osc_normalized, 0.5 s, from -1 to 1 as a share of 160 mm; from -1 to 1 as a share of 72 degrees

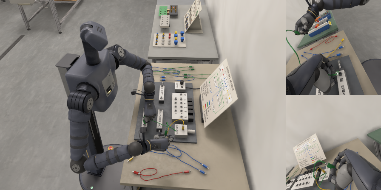R 482 -115 199, 7 92 -38, 100 -8 -1, 2, tips 18 34 106, 18 57 108, 7 45 63, -10 42 56, -22 41 51. L 310 54 87, -16 -2 -99, -42 90 5, 0, tips 17 -41 106, 19 -51 107, 7 -45 63, -10 -44 56, -22 -42 51. Base. Camera 649 -961 1250, -24 71 -66, 96 29 -4

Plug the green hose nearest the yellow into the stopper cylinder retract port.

[-0.006, -0.659, 0.171, -0.313, 0.002, 0.110, 1.00, 0.000, 0.000, 0.000, 0.000, 0.000, 0.000, 0.000, 0.000, 0.000, 0.000, 0.000, 0.000, 0.000, 0.000, 0.000, -0.005, -0.002, 0.142, 0.000, 0.000, 0.000, 0.99, 0.000, 0.000, 0.000, 0.000, 0.000, 0.000, 0.000, 0.000, 0.000, 0.000, 0.000, 0.000, 0.000, 0.000, 0.000, 0.000, 0.000, 0.000]
